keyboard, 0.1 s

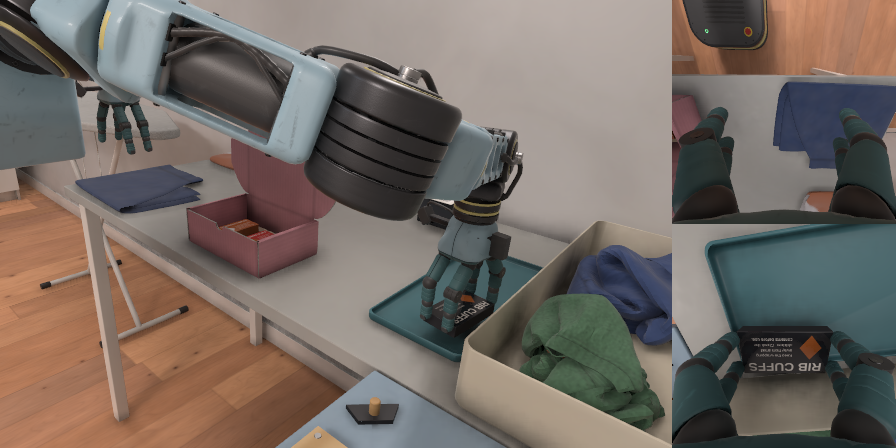R 197 354 590, 0 100 0, 75 0 67, 94, tips 19 -54 131, 19 56 131, -19 56 131, -19 -54 132. L -445 238 1010, 0 100 2, -75 -1 66, 112, tips 19 66 131, 19 -67 131, -19 -67 131, -19 66 131. Base. Camera 404, 2 38 93, 100 -5 0

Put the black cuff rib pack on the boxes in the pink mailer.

R> a17 r20 w9 q3 x15
